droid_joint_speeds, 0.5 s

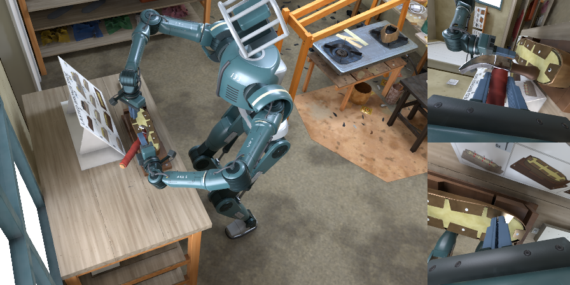R joints 103 30 -108 92 -78 78 29, 486 -122 115, -1 0 -100, 50 -87 -1, 2. L joints 84 44 -108 83 14 53 154, 508 60 167, 0 -100 -4, -3 4 -100, 30. Torso joints 352. Base. Camera 763 1140 1476, -30 -57 -77, -91 40 7

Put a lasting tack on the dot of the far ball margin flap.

[0.00, 0.01, 0.00, 0.00, 0.00, -0.01, 0.00, 0.82, 0.00, 0.00, 0.00, 0.00, 0.00, 0.00, 0.00, 1.00, 0.000, 0.000, 0.000, 0.000]
